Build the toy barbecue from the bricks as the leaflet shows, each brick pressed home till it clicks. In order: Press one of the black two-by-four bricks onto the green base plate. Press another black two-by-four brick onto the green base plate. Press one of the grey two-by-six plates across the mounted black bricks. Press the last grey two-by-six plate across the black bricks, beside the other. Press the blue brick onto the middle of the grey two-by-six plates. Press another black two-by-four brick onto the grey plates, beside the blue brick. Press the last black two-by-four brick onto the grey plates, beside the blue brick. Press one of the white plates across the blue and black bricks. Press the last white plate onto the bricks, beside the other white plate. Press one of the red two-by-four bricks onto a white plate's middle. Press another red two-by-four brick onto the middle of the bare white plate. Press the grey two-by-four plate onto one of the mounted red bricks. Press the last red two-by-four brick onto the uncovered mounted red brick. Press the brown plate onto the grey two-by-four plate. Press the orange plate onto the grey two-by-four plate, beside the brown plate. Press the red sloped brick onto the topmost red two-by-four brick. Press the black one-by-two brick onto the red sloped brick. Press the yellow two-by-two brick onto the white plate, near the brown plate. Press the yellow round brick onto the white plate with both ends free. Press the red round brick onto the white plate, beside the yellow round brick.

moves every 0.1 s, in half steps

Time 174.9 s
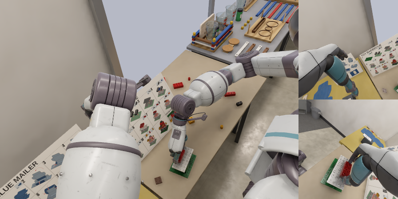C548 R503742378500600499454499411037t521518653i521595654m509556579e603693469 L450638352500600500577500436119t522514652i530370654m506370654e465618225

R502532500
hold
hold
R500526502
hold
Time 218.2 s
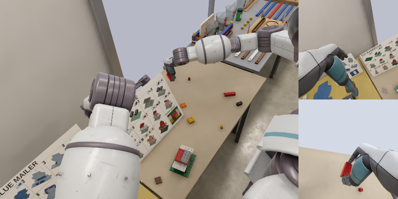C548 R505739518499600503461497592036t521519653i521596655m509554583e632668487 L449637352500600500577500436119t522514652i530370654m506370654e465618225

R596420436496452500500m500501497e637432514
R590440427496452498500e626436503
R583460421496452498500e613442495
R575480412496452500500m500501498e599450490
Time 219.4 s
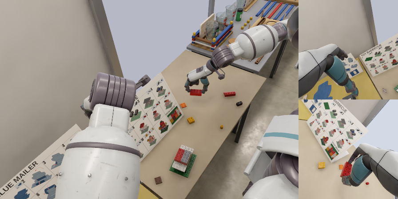C548 R535725461499600502402498518037t521519653i521596655m509556578e671650486 L449638352500600500577500436119t522514652i530370654m506370654e465618225

R471498388498452500500e449518511
R467500388498452500500e437526512
R463500390498452500500e427528512
R460502391498452498500e417530513
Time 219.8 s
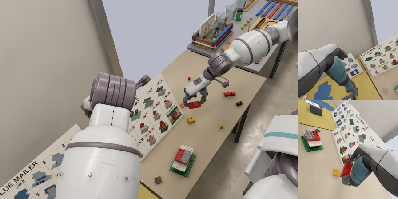C548 R529725439499600501401499485037t521519653i521596655m509556578e659654488 L449638352500600500577500436119t522514652i530370654m506370654e465618225

R454496395498452500500e407528510
R454500393498454500500e401528508
R454500395498454500500
R454500395500452500500
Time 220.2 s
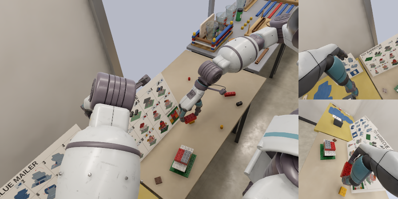C548 R520725418499600500411499454037t521519653i521596655m509556578e640660490 L449637352500600500577500436119t522514652i530370654m506370654e465618225

R454500395500452500500
R452498395498454500500
R454498397498454500500e377514485
R456500399500456500500e377510479
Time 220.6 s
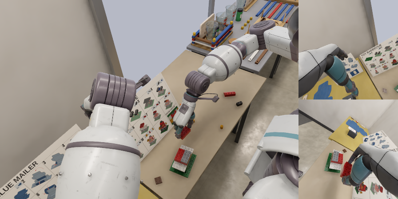C548 R511725397499600500431499428037t521519653i521596655m509556578e616665488 L449638352500600500577500436119t522514652i530370654m506370654e465618225

R461502410500460500500e389510475
R470506424498466500500e411512473
R481518449498476500500
R490528471500488500500
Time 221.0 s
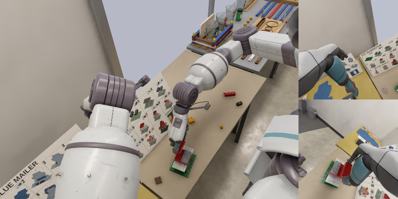C548 R504726381499600500450499413037t521519653i521596655m509556578e597667483 L449638352500600500577500436119t522514652i530370654m506370654e465618225

R497536488500494500500
R498536496
R500528500
R500518500
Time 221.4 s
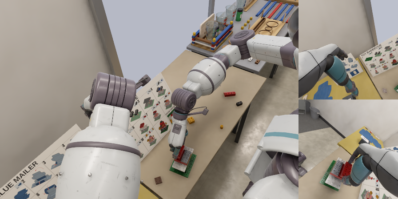C548 R504733379499600500453500412037t521519653i521596655m509556578e596671481 L449638352500600500577500436119t522514652i530370654m506370654e465618225

R500508500
hold
hold
hold
hold
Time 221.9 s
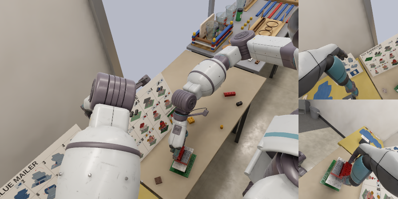C548 R504734379499600500453499412037t521519653i521596655m509556578e596671481 L449638352500600500577500436119t522514652i530370654m506370654e465618225

hold
R502502496
R504502492
R504504492
hold
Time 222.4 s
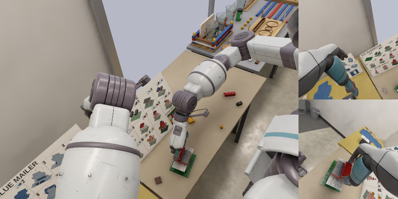C548 R504735378499600500453499412037t521519653i521596655m509556578e596672480 L449638352500600500577500436119t522514652i530370654m506370654e465618225

R500504500
R500506500
R500506500
R500504500
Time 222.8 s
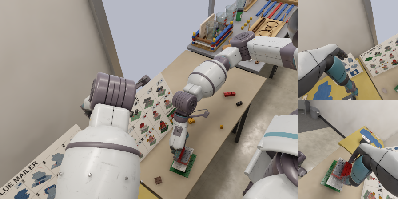C548 R504736378499600500453499412037t521519653i521596655m509556578e596672480 L449638352500600500577500436119t522514652i530370654m506370654e465618225

hold
R500504500
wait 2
R500508500t502524496i504477496m500500501
R500514500t503535492i505467492
R500520500t503536492i505465492
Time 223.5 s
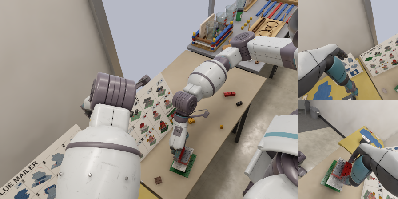C548 R504736378499600500453499412037t522519653i522596654m509556579e596672480 L450637352500600500577500436119t522514652i530370654m506370654e465618225

R500526500t503537492
R500530500i505465492
R500534500
hold
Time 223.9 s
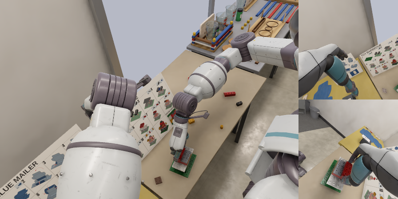C548 R504737378498600500453499412037t521518653i521595654m509556579e596673480 L450638352500600500577500436119t522514652i530370654m506370654e465618225

hold
R500520502500500500500
hold
hold
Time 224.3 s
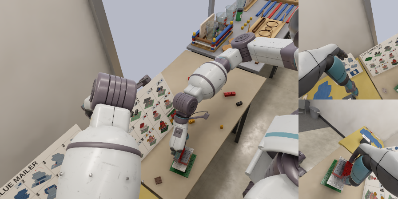C548 R504738378498600500453499412036t521519653i521595654m509556579e597674480 L450638352500600500577500436119t522514652i530370654m506370654e465618225

R500514500
R500506500t502528495i504474495
R500500500t500510499i501491499
R500496500t500499500i500501500
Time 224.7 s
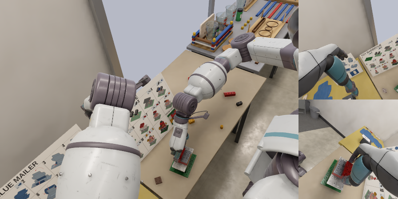C548 R504738378498600500453499412037t521518653i521596654m509556579e596674480 L449638352500600500577500436119t522514652i530370654m506370654e465618225

R500494500
hold
R500496500t500499500i501500500
R500496500t500498500i500502500
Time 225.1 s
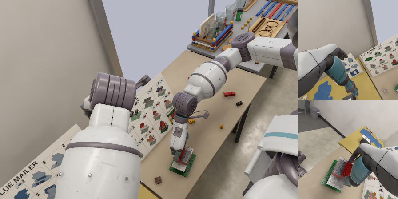C548 R504737378498600500453499412040t521516653i521598654m509556579e596673480 L449637352500600500577500436119t522514652i530370654m506370654e465618225

R500492500t500494500i500506500m500499504
R500490500i500508500m500499508
R500488500t500497500i500505500m500498509e496488506
R500488500m499500508
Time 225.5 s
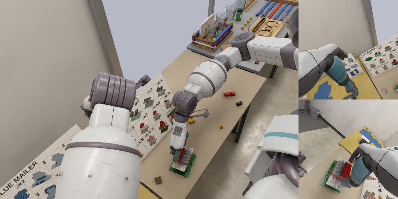C548 R504735378498600500453499412048t521511653i521605654m509554586e596672480 L449637352500600500577500436119t522514652i530370654m506370654e465618225

R500490500m499500506
hold
Rm500500502
hold
Rm500500501
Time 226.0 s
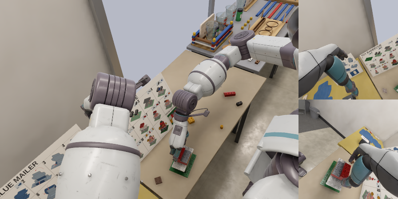C548 R504734378498600500453499412048t521511653i521605654m508554593e596671481 L449637352500600500577500436119t522514652i530370654m506370654e465618225

Ri500501500
Rt500494501i500507501
Rt500486501i500516501
Rt500480499i500520499
Rt500482497i500516497
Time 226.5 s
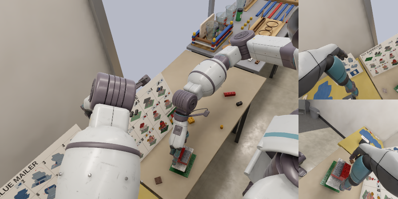C548 R504734378498600500453499412074t521495654i521624655m508554593e596671481 L449637352500600500577500436119t522514652i530370654m506370654e465618225

hold
Rt500494499
hold
hold
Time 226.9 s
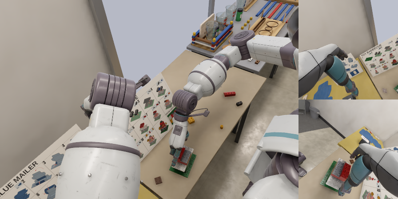C548 R504734378498600500453499412085t521486652i521628653m508554593e596671481 L449637352500600500577500436119t522514652i530370654m506370654e465618225

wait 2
R500498500t500507502i500498501
R498494498500498500500t500510501i500494501
R492484494500494500500t500513501i500491501
R485476489500490500500t500512500i500490500
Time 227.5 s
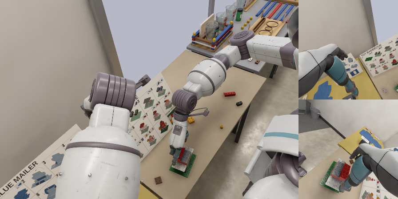C548 R504733378498600500453499411074t521494653i521623654m508554593e595670481 L449637352500600500577500436119t522514652i530370654m506370654e465618225

R475472482500484500500t500511500i500490500
R467478476500476498500t500511500i500490500
R458492469500470498500t500510499i500490500
R450504463500466498500t501510493i500490495
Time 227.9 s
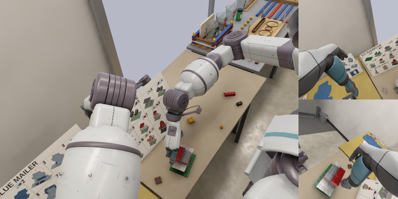C548 R498728373499600500468499405051t521509653i521608654m508554593e584668477 L450637352500600500577500436119t522514652i530370654m506370654e465618225

R448518459500462498500t502511485i501489489
R444524459500460500500t502510483i502490485
R444534459500460500500t501505489i503491485e415512439
R446540459500460500500t501505493i502497492e418512435
